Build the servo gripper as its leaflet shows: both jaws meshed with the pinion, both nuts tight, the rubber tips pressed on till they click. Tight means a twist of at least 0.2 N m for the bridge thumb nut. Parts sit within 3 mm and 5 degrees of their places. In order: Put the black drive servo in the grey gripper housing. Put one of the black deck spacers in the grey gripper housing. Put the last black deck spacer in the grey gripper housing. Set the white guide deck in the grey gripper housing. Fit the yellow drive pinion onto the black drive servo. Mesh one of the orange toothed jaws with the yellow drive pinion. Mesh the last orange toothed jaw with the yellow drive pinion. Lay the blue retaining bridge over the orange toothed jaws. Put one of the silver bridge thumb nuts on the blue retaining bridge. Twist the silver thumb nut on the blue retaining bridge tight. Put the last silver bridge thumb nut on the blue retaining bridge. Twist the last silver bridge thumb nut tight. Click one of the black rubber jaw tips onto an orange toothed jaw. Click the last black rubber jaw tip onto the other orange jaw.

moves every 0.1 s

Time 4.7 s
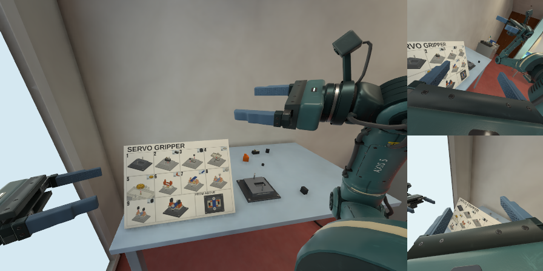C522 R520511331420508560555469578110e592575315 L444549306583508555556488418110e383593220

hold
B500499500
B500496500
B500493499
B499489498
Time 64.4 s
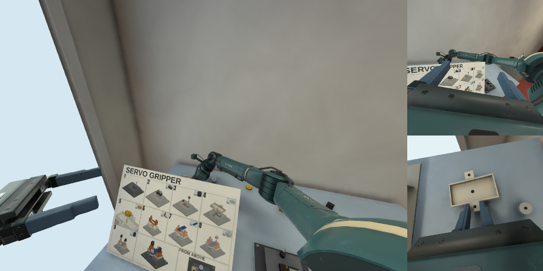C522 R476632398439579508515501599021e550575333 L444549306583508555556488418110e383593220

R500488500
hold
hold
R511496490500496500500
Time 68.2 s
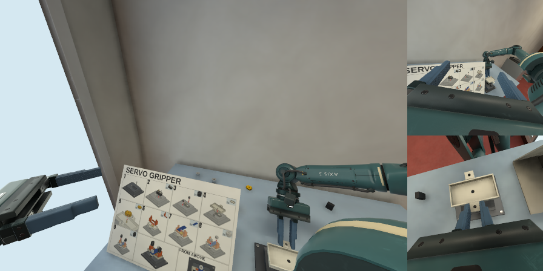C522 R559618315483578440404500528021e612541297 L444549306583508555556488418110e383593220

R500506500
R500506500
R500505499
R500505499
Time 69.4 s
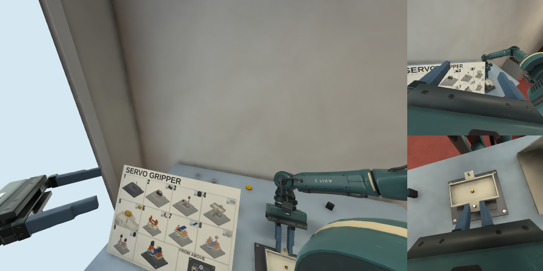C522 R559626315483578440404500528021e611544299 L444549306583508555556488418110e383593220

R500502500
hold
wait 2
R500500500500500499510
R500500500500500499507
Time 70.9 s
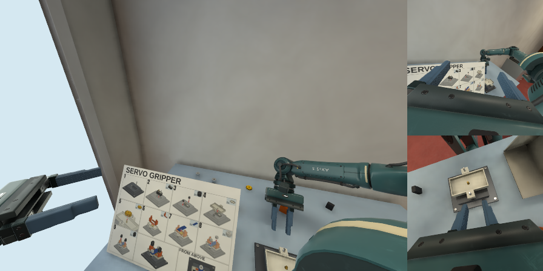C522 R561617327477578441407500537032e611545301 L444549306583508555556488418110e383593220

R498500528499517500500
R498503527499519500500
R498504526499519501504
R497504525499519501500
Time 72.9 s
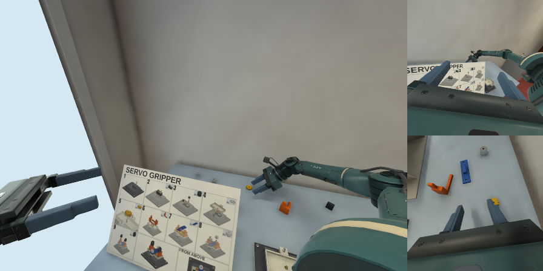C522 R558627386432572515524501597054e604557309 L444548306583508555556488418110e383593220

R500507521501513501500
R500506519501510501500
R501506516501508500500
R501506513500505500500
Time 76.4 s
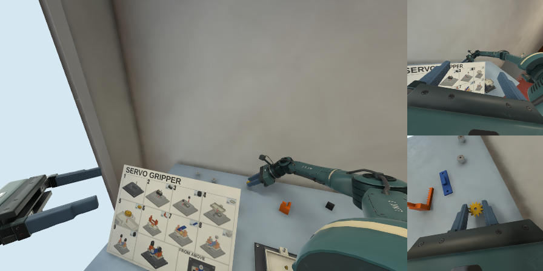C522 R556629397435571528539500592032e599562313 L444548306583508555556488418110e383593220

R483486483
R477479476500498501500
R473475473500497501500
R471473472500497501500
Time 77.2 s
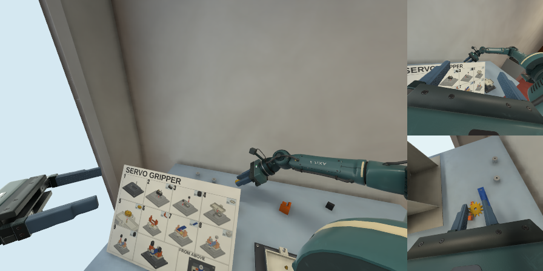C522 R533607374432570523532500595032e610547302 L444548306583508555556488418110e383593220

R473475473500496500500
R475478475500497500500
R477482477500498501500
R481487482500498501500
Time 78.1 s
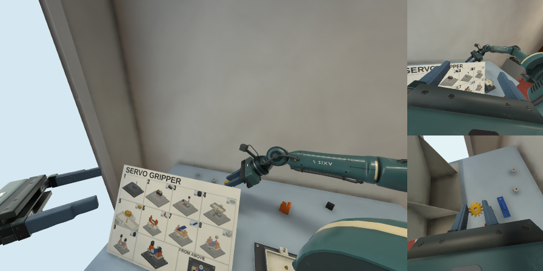C522 R519596360431569520528500596032e611543299 L444548306583508555556488418110e383593220

B499499499
B497498492
B492495480
B486492465
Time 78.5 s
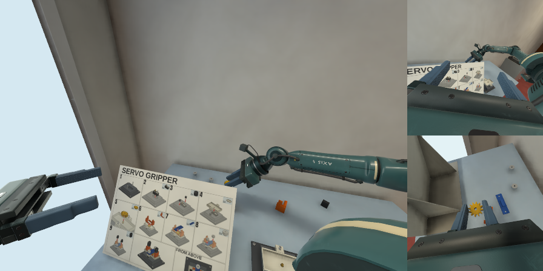C522 R520596360431570520528500596032e612543299 L444549306583508555556488418110e384593220

B480490453
B476488442
B473486435
B471485430
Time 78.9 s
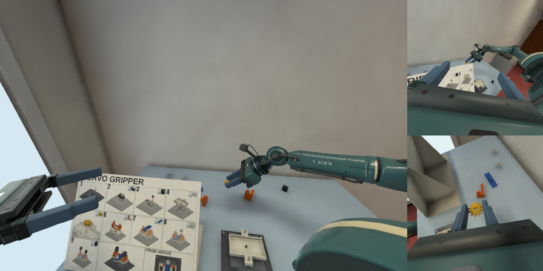C522 R519596360431569520528500596032e612543299 L444548306583508555556488418110e383593220

B470485428
B471485430
B474486436
B477488443
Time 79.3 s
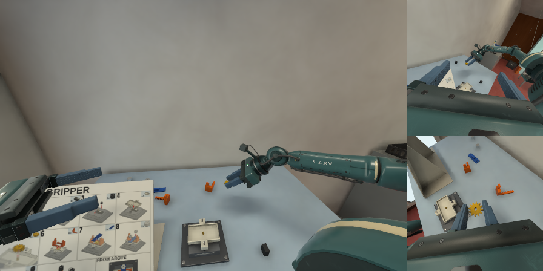C522 R519596360431569520528500596032e611543299 L444548306583508555556488418110e383593220

B481490454
B486492466
B492496480
hold
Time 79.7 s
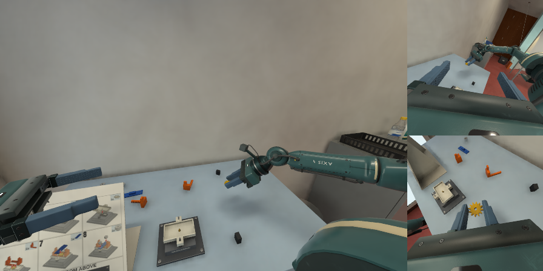C522 R519596360431569520528500596032e611543299 L444548306583508555556488418110e383593220

hold
hold
hold
hold
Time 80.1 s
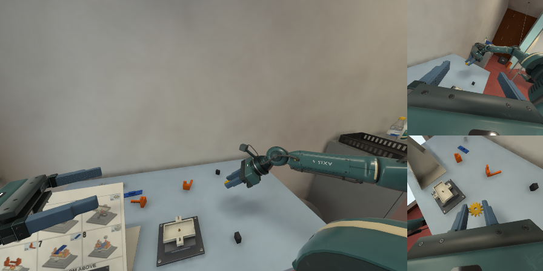C522 R519596360431570520528500596032e611543299 L444548306583508555556488418110e383593220

hold
R488499497500504500500
R476499494500509500500
R471502495500514499500
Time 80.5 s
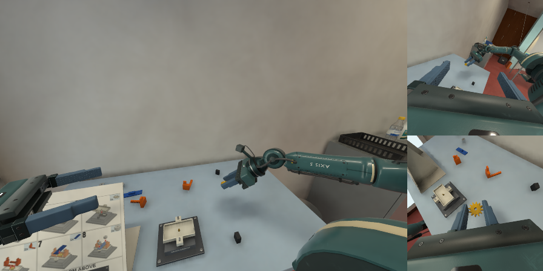C522 R514596359433570524534500594032e610545301 L444548306583508555556488418110e383593220

R471505498500517500500
R473508500500518500500
R476509502500518500500
R477508502500518500500
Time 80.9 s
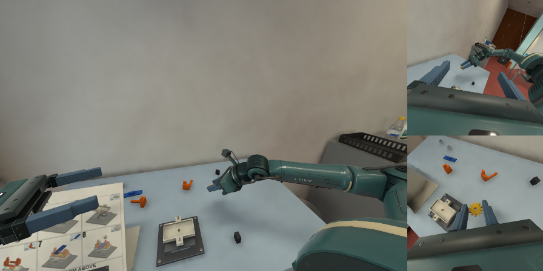C522 R502600358442570541557500582032e604555309 L444548306583508555556488418110e383593220

R478509499500519500500
R480509497500519500500
R481509495500518500500
R482510491499518500500
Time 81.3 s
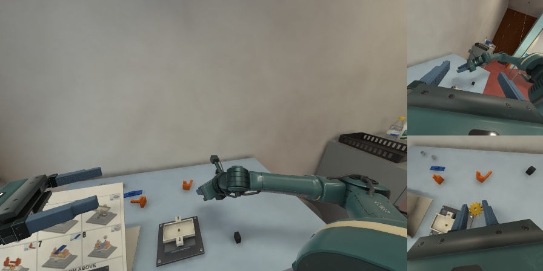C522 R493604357456571555578500563032e592568318 L444548306583508555556488418110e383593220

R483511489499519500500e463529515
R484510487500519500500e460527513
R485510484500518500500
R487510481500518500500
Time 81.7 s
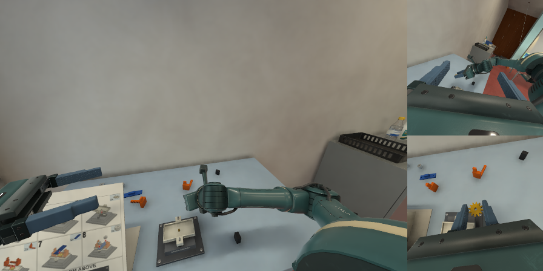C522 R486608351473571565592500538032e575581323 L444549306583508555556488418110e383593220

R488510480499518499500e456512511
R488510479499518499500e456499515
R488510480500517500500e457497512
R489509481500514500500e462501506
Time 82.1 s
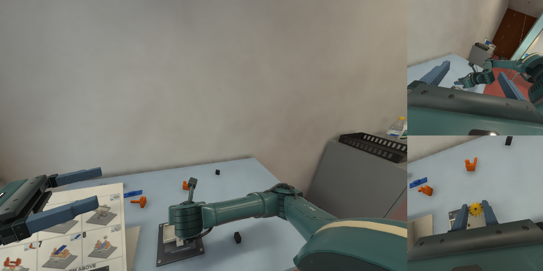C522 R481613342492571570599500512032e556584327 L444549306583508555556488418110e383593220

R489509483499511500500e466502503
R488509486499509500500e471499503
R488509489499506500500e475490506
R491509492e483488506
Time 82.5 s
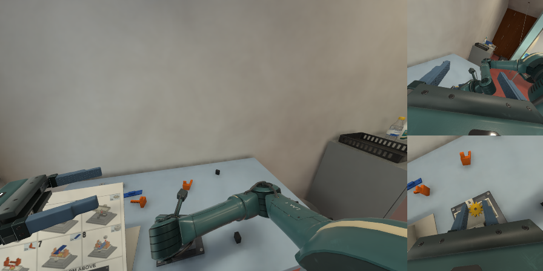C522 R476617336502571570600500498032e542583329 L444548306583508555556488418110e383593220

R494508495e490493503
R497507498e495495502
R498506500500500500500e498496502
Re499498501
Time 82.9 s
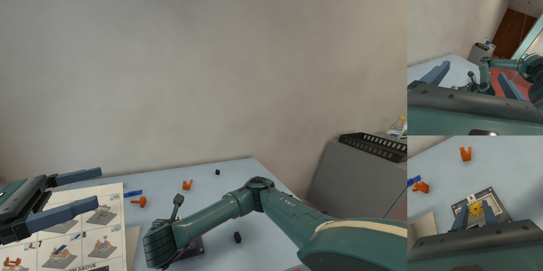C522 R474620334502572570600500498032e539580330 L444548306583508555556488418110e383593220

hold
hold
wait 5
R499500500
hold
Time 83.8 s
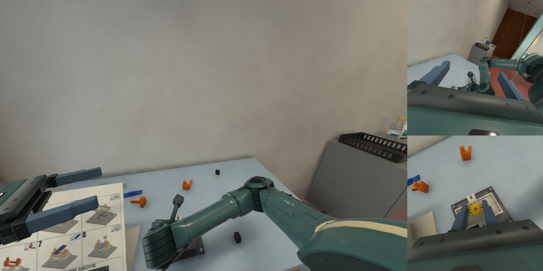C522 R474620334502572570600499498032e539580331 L444548306583508555556488418110e383593220

hold
hold
R501502500
R501505500500501500500e499496502
R501507500e498494503
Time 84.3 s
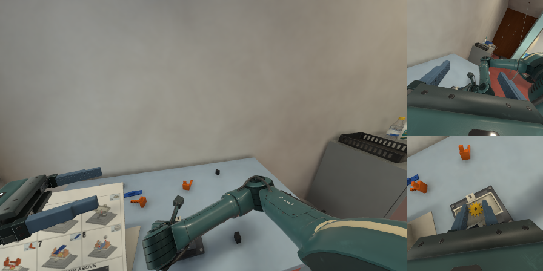C522 R474621334503572570600499497032e539579331 L444548306583508555556488418110e383593220

R500506500e498495502
R500506499e499496502
R500506500e498495502
R500507500e498495502
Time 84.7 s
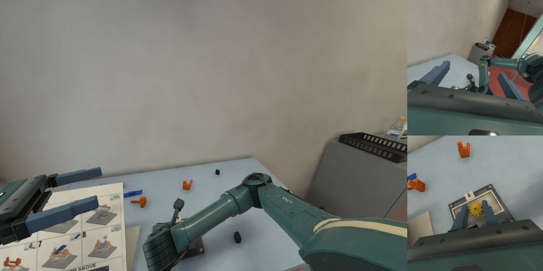C522 R474624334503572570600499497032e538577332 L444548306583508555556488418110e383593220

R500507500e498496501
R500505500
hold
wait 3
R500501500499500500510
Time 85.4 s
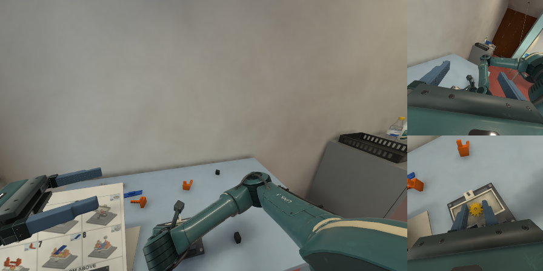C522 R474626334503571570600500497032e537576332 L444549306583508555556488418110e383593220

R500501500499500500507
R500501500
hold
hold
hold
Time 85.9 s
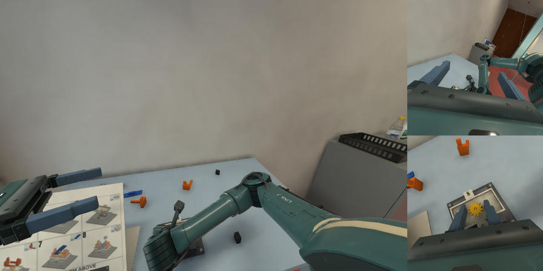C522 R474626334503572569600499497039e538576332 L444549306583508555556488418110e383593220

R499486501e496484506
R496474503500499500500e492468511
R485476513501494500500e491462511
R475485522501488500503e494463509
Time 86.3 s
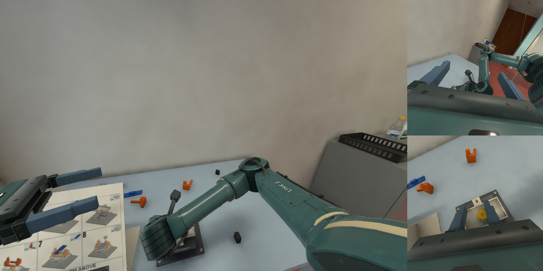C522 R469617338498571570600500503039e535565336 L444549306583508555556488418110e383593220

R472493525500484500500e498473505
R472498523500482500500
R473500521501481500500
R474501521501481500504
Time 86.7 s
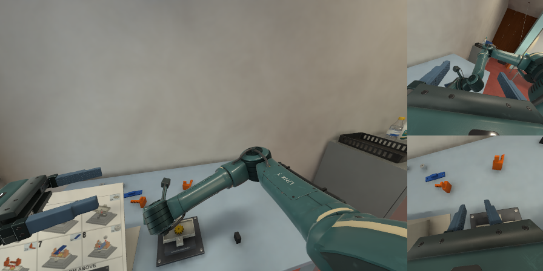C522 R457616348479571567595499530046e535557337 L444549306583508555556488418110e383593220

R475501520501481501500
R477501518501481501500
R478501517501480500500
R479502516500480500503e506495501
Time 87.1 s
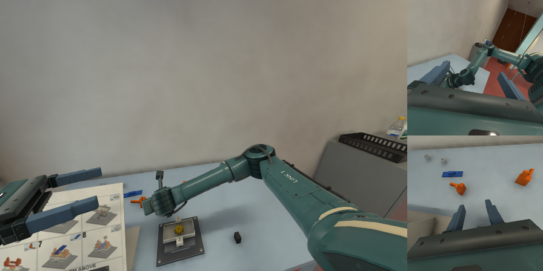C522 R446617356460570559583499556049e538555338 L444549306583508555556488418110e383593220

R481502514500481501500e505494501
R482501512501481501500e505493501
R484501510500481501500
R486502509500481501504
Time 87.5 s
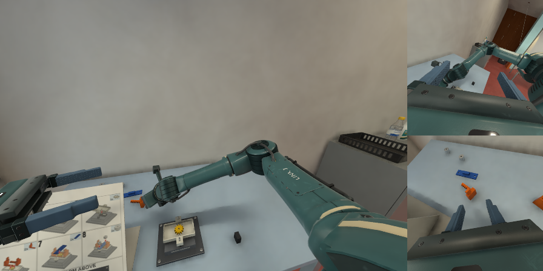C522 R438617361444569545563500578053e539552338 L444548306583508555556488418110e383593220

R487502508500481501500
R489502506500481500500
R490501505500481500500
R491502503500481501503e484475499 Le500500500
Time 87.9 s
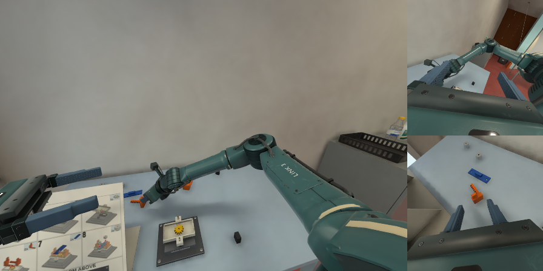C522 R433618364433569527538501593056e537547338 L444548306583508555556488418110e383593220

R494502502500485501500e482474497
R495500505501490501500e486484497
R495500506501492500500e495502499
R494501504501491500500e504521502
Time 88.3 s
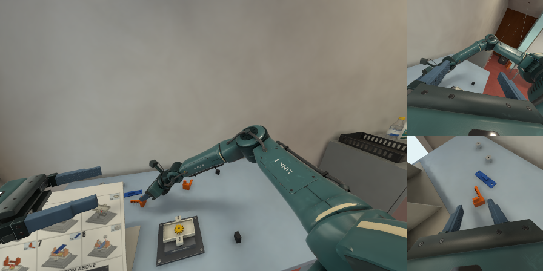C522 R431618366428568516522500598056e532541337 L444548306583508555556488418110e383592220

R493504502500490500500e508537502
R493505504500489500503e505538499
R493507505500490500500
R493506505500492501500
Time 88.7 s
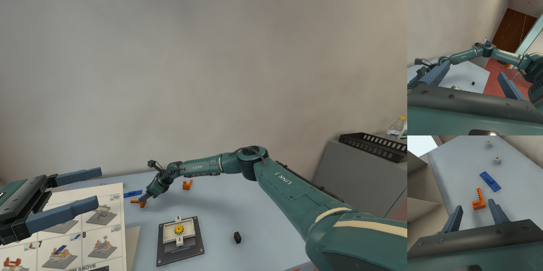C522 R428621367426568505507501600059e533556337 L444549306583508555556488418110e383593220

R494507505500495500500
R494507505500497500500
R495505503
R498503502
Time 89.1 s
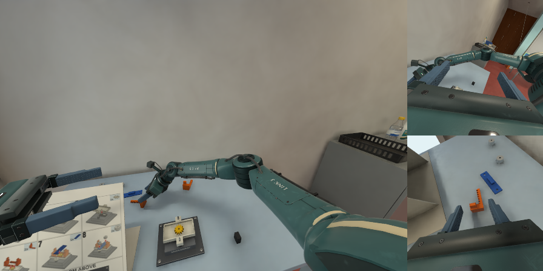C522 R426624369426567501503501600059e529562335 L444549306583508555556488418110e383593220

hold
R500501500
hold
R500500500
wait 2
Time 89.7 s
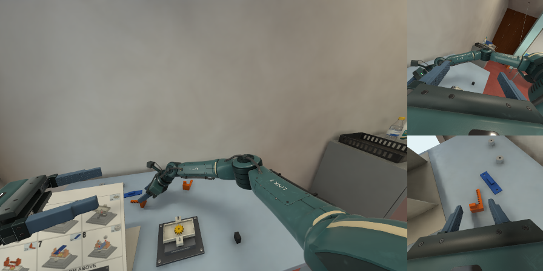C522 R425624369426567502503501600059e529562335 L444549306583508555556488418110e383593220

R495507500
R490513500500499501500
R491515499
R495514500
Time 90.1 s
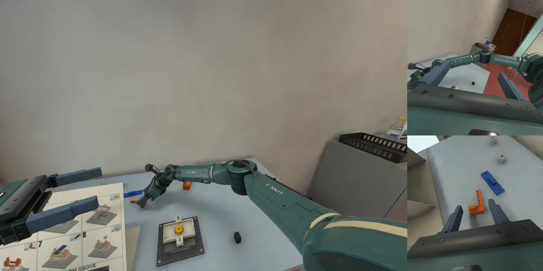C522 R423628369426567501502501600059e525567333 L444549306583508555556488418110e383593220

R497514500
R498513500
R498507500
hold
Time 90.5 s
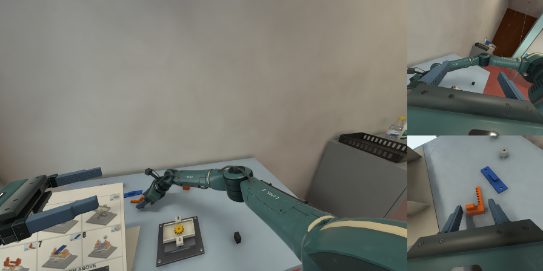C522 R422633369425567501502501600059e522570331 L444549306583508555556488418110e383593220

hold
R501500500501500500460
R501500501501500500460
R500500501500500500460
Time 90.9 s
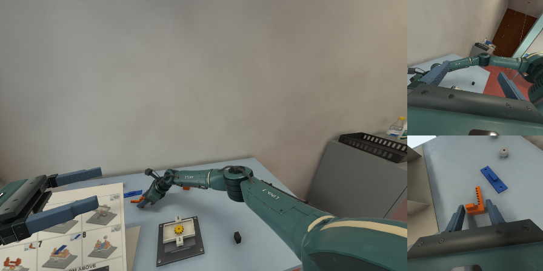C522 R422633369425567501502500600044e523570331 L444549306583508555556488418110e383593220

R499500500500500500460
R500500499500500500464
hold
hold
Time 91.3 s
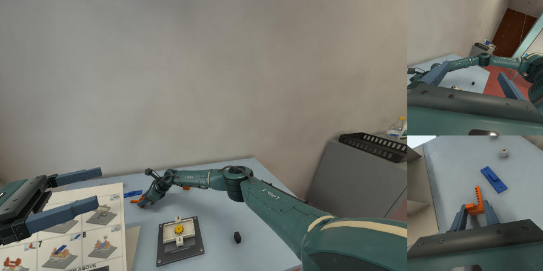C522 R422633369425567501502501600035e523570331 L444549306583508555556488418110e383593220

R500495500
R500488500
R500483500
R500482500
